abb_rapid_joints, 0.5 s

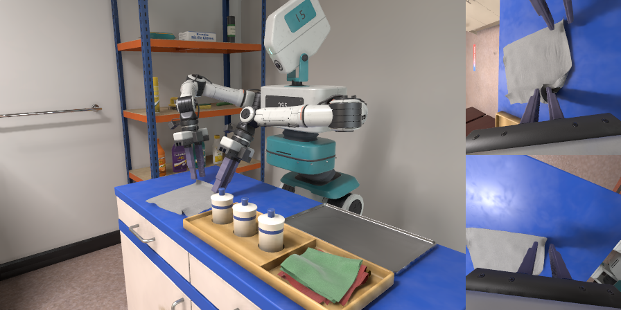R joints 110 29 -113 90 -64 70 -47, 489 -92 36, -3 19 -98, -98 -19 0, 30. L joints 97 33 -97 112 -112 73 3, 517 77 32, 45 -11 -89, -88 -21 -42, 18. Torso joints 219. Base. Camera 1114 934 404, -59 -77 -24, -79 61 -1
T_ROB_R: MoveAbsJ [109.9,28.9,-112.5,90.2,-64.1,70.1,-47.2], vmax, fine, tool0;
T_ROB_R: g_MoveTo 29.8;
T_ROB_L: MoveAbsJ [96.6,33.4,-97.0,111.8,-111.9,73.4,3.3], vmax, fine, tool0;
T_ROB_L: g_MoveTo 17.9;
Set_torso [218.6];
Set_base [0.0,0.0,0.0];

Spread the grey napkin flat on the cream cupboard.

T_ROB_R: MoveAbsJ [109.7,28.9,-112.6,90.2,-64.3,69.8,-47.2], vmax, fine, tool0;
T_ROB_L: MoveAbsJ [96.3,32.8,-97.1,111.1,-112.0,73.3,3.3], vmax, fine, tool0;
Set_base [0.1,0.0,0.0];
